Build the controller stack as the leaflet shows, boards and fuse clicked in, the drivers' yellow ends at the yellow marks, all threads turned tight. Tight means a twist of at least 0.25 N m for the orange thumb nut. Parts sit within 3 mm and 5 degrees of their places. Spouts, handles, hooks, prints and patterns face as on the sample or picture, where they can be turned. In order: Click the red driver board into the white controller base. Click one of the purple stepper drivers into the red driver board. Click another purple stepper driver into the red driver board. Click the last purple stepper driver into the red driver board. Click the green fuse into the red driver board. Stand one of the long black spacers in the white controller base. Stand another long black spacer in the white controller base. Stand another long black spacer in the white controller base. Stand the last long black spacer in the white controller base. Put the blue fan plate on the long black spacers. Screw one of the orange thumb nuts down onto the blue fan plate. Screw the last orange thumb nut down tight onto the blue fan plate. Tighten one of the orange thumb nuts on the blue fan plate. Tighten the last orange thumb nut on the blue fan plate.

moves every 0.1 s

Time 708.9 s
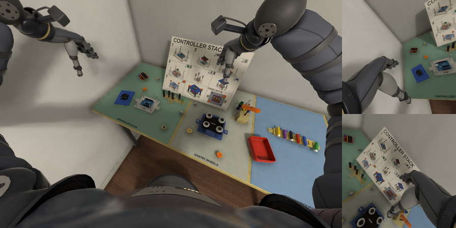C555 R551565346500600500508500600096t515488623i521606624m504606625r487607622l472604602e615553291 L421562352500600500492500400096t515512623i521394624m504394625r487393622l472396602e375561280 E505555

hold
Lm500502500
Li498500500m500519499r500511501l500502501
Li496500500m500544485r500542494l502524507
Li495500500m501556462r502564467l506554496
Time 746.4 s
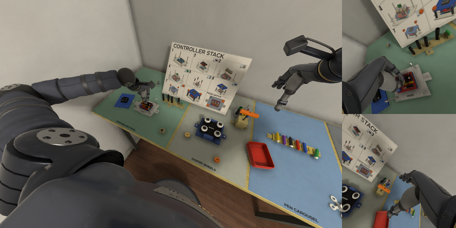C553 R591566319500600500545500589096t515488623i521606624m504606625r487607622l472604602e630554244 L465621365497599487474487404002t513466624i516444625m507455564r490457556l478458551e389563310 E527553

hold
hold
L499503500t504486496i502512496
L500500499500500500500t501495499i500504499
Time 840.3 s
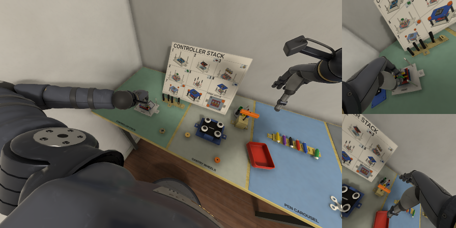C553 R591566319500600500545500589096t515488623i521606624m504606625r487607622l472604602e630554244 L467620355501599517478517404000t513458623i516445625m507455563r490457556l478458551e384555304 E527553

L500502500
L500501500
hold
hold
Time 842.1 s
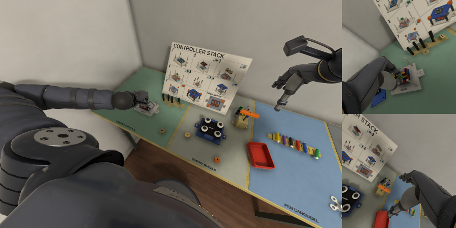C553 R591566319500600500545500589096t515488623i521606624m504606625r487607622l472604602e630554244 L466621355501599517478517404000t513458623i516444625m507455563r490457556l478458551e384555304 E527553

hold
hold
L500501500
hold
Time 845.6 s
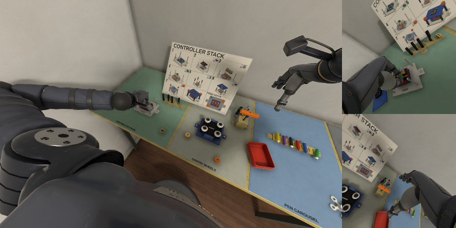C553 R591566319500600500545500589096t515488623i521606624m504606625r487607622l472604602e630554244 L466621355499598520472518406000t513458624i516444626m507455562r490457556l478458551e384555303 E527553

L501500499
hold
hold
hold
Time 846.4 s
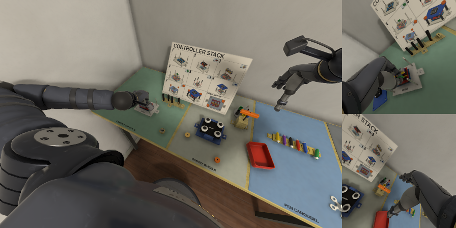C553 R591566319500600500545500589096t515488623i521606624m504606625r487607622l472604602e630554244 L466621355498598518473516405000t513458624i516444626m507455562r490457556l478458551e384555304 E527553

L501501501497497501500
hold
L499501499
hold
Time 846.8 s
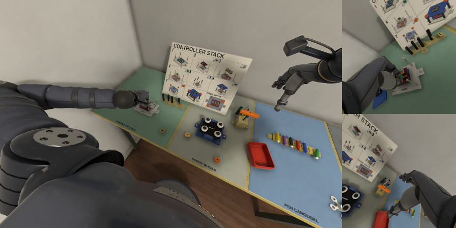C553 R591566319500600500545500589096t515488623i521606624m504606625r487607622l472604602e630554244 L466621355497599516475515404000t513458624i516444626m507455562r490457556l478458551e385557305 E527553

hold
L500501500
hold
hold
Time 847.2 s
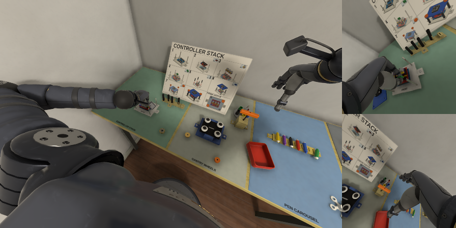C553 R591566319500600500545500589096t515488623i521606624m504606625r487607622l472604602e630554244 L466621355497599516475515404000t513457624i516444626m507455562r490457556l478458551e385557305 E527553

L500501500500499500500t504483492i504520491
L500502500500498500500t504482492i504521491
L499503500501497500500
L499504499501497499500t504481492
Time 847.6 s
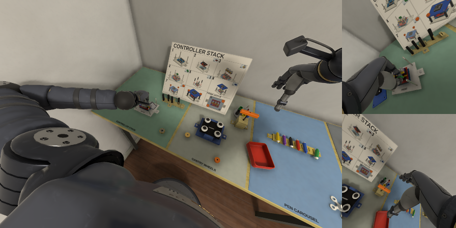C553 R591566319500600500545500589096t515488623i521606624m504606625r487607622l472604602e630554244 L466621355497598517478516404000t513457623i516445626m507455562r490457556l478458551e385557305 E527553

L500504499
hold
L499503500500500500500
hold
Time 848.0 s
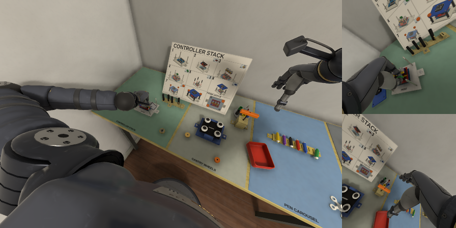C553 R591566319500600500545500589096t515488623i521606624m504606625r487607622l472604602e630554244 L466622355497598518479517404000t512457623i516445626m507455562r490457556l478458551e385558306 E527553

hold
L500503499
hold
hold
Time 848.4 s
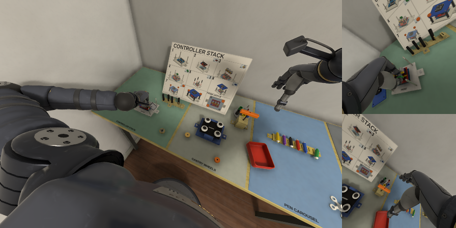C553 R591566319500600500545500589096t515488623i521606624m504606625r487607622l472604602e630554244 L466622355497598518479517404000t512457623i516445626m507455562r490457556l478458551e385558306 E527553

L499502500499499500500t505483492i503520491
L499500500499498500500t505484493i503518492
L500499500500497500500t505485494
L501499500500497500500t503487495i499517493
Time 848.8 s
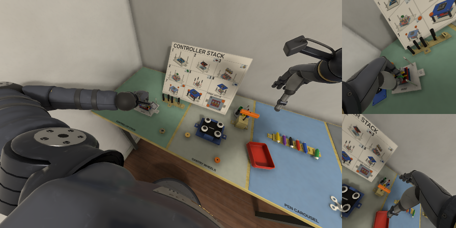C553 R591566319500600500545500589096t515488623i521606624m504606625r487607622l472604602e630554244 L466621355497598517482517403000t513457623i516444626m507455562r490457556l478458551e386558306 E527553

L500499500i503517493
hold
Lt505487495
hold
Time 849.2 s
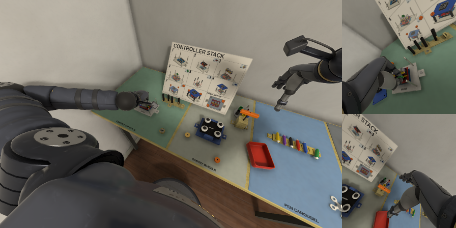C553 R591566319500600500545500589096t515488623i521606624m504606625r487607622l472604602e630554244 L466621355496598517483516403000t513457623i516445625m507455562r490457556l478458551e386559306 E527553

Li503515494
hold
hold
hold
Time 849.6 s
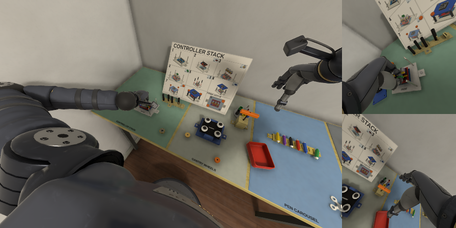C553 R591566319500600500545500589096t515488623i521606624m504606625r487607622l472604602e630554244 L466621355496598517483516403000t513457623i517445626m507455562r490457556l478458551e386559306 E527553

L500501500
L500502499
L500503499
L500503499500499502500
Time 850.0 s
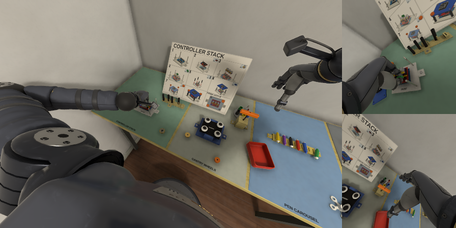C553 R591566319500600500545500589096t515488623i521606624m504606625r487607622l472604602e630554244 L466621355496598518483517403000t513457623i518445626m507455562r490457556l478458551e386559306 E527553

L500504499501498503500
hold
hold
hold
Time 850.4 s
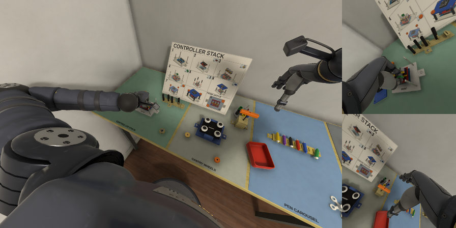C553 R591566319500600500545500589096t515488623i521606624m504606625r487607622l472604602e630554244 L466622355494598519484518403000t513457623i518445626m507455562r490457556l478458551e387561308 E527553

hold
hold
L499503499501499499500t506480491i503523489m500500501
L499504499503498498500t507476489i504526487
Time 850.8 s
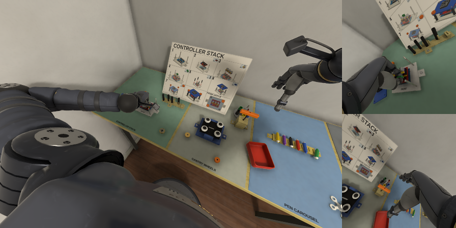C553 R591566319500600500545500589096t515488623i521606624m504606625r487607622l472604602e630554244 L466622355494598520485518403000t513457623i517445626m507455562r490457556l478458551e387561307 E527553

L499504498504498498500t507476488i504527486
L499505498503498498500t508476488
L498506499503498499500i505526487m500500499
L498507499502499499500
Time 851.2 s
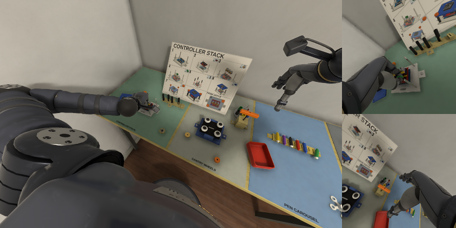C553 R591566319500600500545500589096t515488623i521606624m504606625r487607622l472604602e630554244 L466622355496596526488525404000t513456623i517445625m507455563r490457556l478458551e387561307 E527553

L498507499
hold
hold
hold
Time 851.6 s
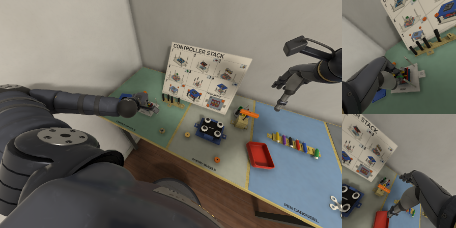C553 R591566319500600500545500589096t515488623i521606624m504606625r487607622l472604602e630554244 L466622355497596527488526404000t513456623i516445625m507455562r490457556l478458551e387561307 E527553

hold
L499505500496500502500t508479490i504525488
L499503501494501503500t508482492i504522490
L500501501494503503500t508484493i503520491
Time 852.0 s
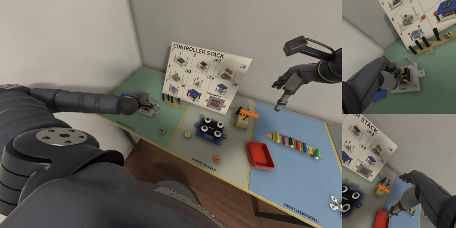C553 R591566319500600500545500589096t515488623i521606624m504606625r487607622l472604602e630554244 L466622355495597522487521403000t513456623i517445626m507455562r490457556l478458551e387561307 E527553

L500499501495503503500t507486494i502518492
L500499501496502502500t507487495i502517493
Lt506487495
Li503515494
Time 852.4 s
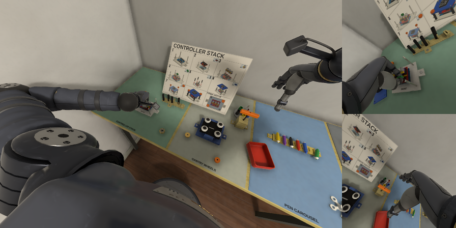C553 R591566319500600500545500589096t515488623i521606624m504606625r487607622l472604602e630554244 L466622355493598518484517403000t513458623i516445625m507455562r490457556l478458551e387561307 E527553

Lt507487495
hold
hold
Lt504491497i501511496
